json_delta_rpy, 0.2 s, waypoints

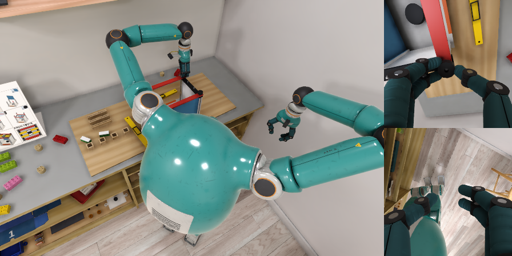R 298 -242 265, 3 1 -100, -6 -100 -1, 31, tips 0 -25 145, 12 23 147, -12 23 147. L 430 312 261, 0 0 -100, 68 73 -1, 16, tips 0 17 144, 12 -17 146, -12 -16 146. Base. Camera -393 -124 1001, 56 23 -79, 48 -88 8

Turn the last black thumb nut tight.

{"right": {"position": {"x": -0.2, "y": 0.2, "z": 0.1}, "thumb": {"thumb_x": 0.0, "thumb_y": 0.7, "thumb_z": 0.0}, "index": {"index_x": 0.0, "index_y": -0.5, "index_z": -0.4}, "middle": {"middle_x": 0.0, "middle_y": -0.5, "middle_z": -0.7}}, "left": {"position": {"x": 0.4, "y": -0.4, "z": 0.0}, "rotation": {"roll": 0.0, "pitch": 0.1, "yaw": -28.2}, "grip": 0.01, "thumb": {"thumb_x": 0.0, "thumb_y": -12.0, "thumb_z": -4.5}, "index": {"index_x": 0.0, "index_y": 10.4, "index_z": -3.5}, "middle": {"middle_x": 0.0, "middle_y": 10.0, "middle_z": -3.5}}}
